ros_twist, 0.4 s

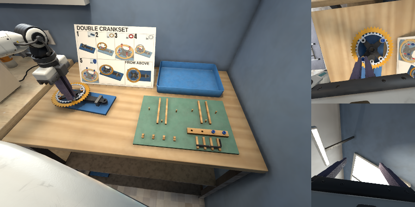R 384 -15 1883, 63 71 32, 44 2 -90, 128. L 394 548 934, 0 1 -100, 95 31 0, 12. Base. Head 22 48. Camera 142 30 1359, 62 26 -74, 38 -92 0

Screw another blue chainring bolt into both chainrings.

right_twist: {linear: {x: 0.000, y: 0.000, z: 0.000}, angular: {x: 0.00, y: 0.00, z: 0.00}}
right_gripper: {position: 0.128}
left_twist: {linear: {x: 0.000, y: 0.000, z: 0.000}, angular: {x: -0.01, y: 0.02, z: -1.95}}
left_gripper: {position: 0.007}
cmd_vel: {linear: {x: 0.000, y: 0.000}, angular: {z: 0.000}}
head: {pan: 0.00, tilt: 0.00}
